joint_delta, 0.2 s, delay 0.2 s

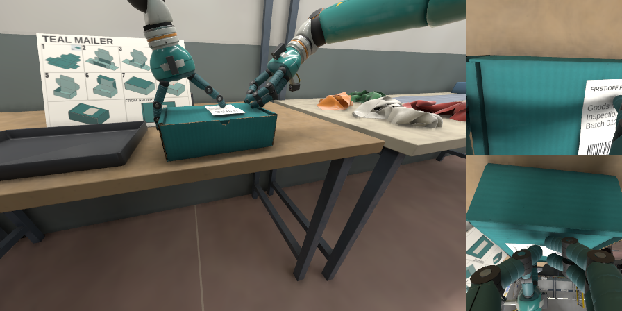R joints 99 39 -63 44 -52 85 -4, 615 -48 902, -25 70 -67, -91 -41 -9, 3, tips 0 -11 145, 12 9 146, -12 10 146. L joints 111 57 -86 90 -86 65 -14, 596 109 866, 19 -18 -97, 30 -93 23, 126, tips 0 87 139, 12 -82 142, -12 -82 142. Torso joints 406. Base. Head 0 28. Camera 189 0 962, 88 0 -47, 0 -100 0

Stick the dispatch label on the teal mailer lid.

R498502499503498496501504t500498501i500505502m500501500 L503494495503496509510500t500496502i500501501m500501501
